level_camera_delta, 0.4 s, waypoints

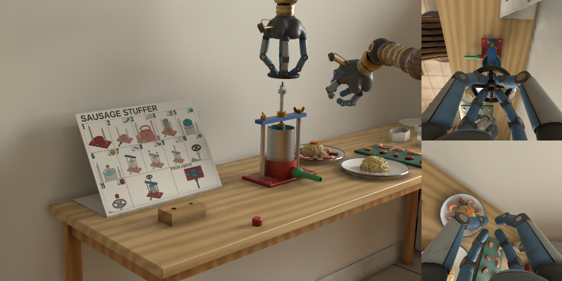R 455 343 2125, -31 61 73, 90 -8 44, 28, tips 0 -24 179, 24 0 179, 0 24 179, -23 0 179. L 233 240 1923, 0 100 0, -100 0 4, 30, tips 0 24 178, 25 0 177, 0 -26 178, -24 0 177. Base. Camera 591, 0 24 97, 100 0 0

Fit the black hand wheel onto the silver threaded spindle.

R500500500500500500499t500500500m500500500r500500500 L498505500500502499485t500483491i474498485m501527484r525498486 B500500500
